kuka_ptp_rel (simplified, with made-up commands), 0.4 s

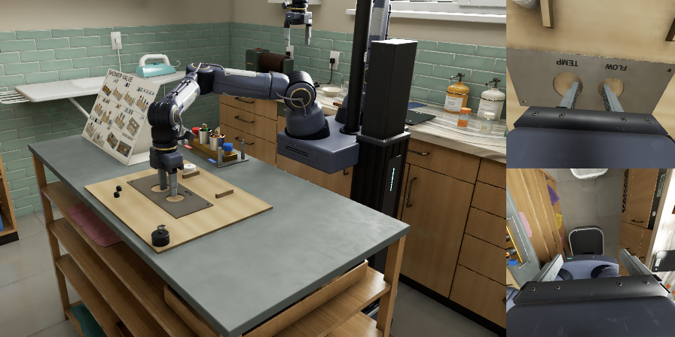R joints -42 10 -3 90 -15 93 39, 348 -80 366, 0 0 -100, 0 -100 0, 110. L joints 50 67 -93 75 81 82 143, 75 719 25, 1 0 -100, -100 0 -1, 45. Torso joints 559. Base. Camera -947 1272 563, 70 -60 -38, -65 -76 1

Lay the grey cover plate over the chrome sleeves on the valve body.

R: PTP_REL {A1 0.08, A2 -0.02, A3 -0.04, A4 0.61, A5 -0.02, A6 -0.60, A7 0.03}
L: PTP_REL {A1 0.26, A2 0.88, A3 0.09, A4 -0.28, A5 0.77, A6 -0.24, A7 0.14}
L: GRIP(6.2)
SET_torso({t1 3.3})
